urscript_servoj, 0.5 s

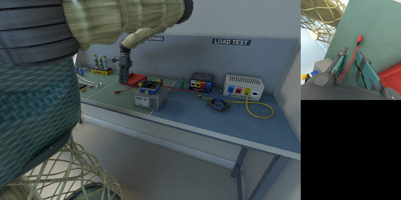R joints 96 4 65 90 120 85 -43, 575 150 944, -44 -26 -86, 74 44 -51, 22. Torso joints 760. Base. Camera -29 -564 1318, 67 54 -50, 62 -78 -2
servoj([1.6679, 0.0634, 1.1278, 1.5670, 2.0979, 1.4823, -0.7558])
rq_move(205)
set_torso([0.760])
set_base([0.000, 0.000, 0.0000])

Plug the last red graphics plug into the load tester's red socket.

servoj([1.6256, -0.0055, 1.1085, 1.5183, 2.0677, 1.5125, -0.8392])
set_base([0.000, 0.000, -0.0002])
